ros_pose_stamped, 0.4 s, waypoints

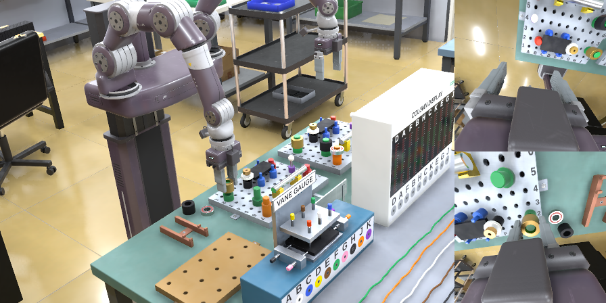R 441 -155 72, -1 1 -100, -1 -100 -1, 36. L 403 423 215, 0 0 -100, 0 -100 0, 94. Base. Camera 1440 -1141 892, -63 63 -46, 74 67 -10
right_pose: {position: {x: 0.4410, y: -0.1546, z: 0.0717}, orientation: {x: -1.000, y: 0.003, z: 0.003, w: 0.007}}
right_gripper: {position: 0.0364}
left_pose: {position: {x: 0.4035, y: 0.4234, z: 0.2155}, orientation: {x: 1.000, y: 0.000, z: -0.001, w: 0.001}}
left_gripper: {position: 0.0940}
base: {forward: 0.0000, left: 0.0000, turn_left: 0.000}

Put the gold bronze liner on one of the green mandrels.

right_pose: {position: {x: 0.4405, y: -0.1546, z: 0.0633}, orientation: {x: -1.000, y: 0.003, z: 0.002, w: 0.007}}
right_gripper: {position: 0.0327}
left_pose: {position: {x: 0.4035, y: 0.4235, z: 0.2154}, orientation: {x: 1.000, y: 0.000, z: -0.001, w: 0.000}}
base: {forward: 0.0002, left: -0.0002, turn_left: 0.000}
